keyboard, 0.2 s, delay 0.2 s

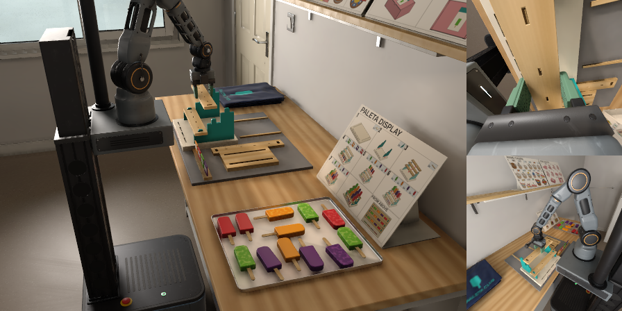R -133 581 1725, 0 100 0, 97 0 26, 51. Base. Camera 775, -1 45 89, 100 1 0

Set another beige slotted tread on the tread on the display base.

> d4 f12 w1 x10
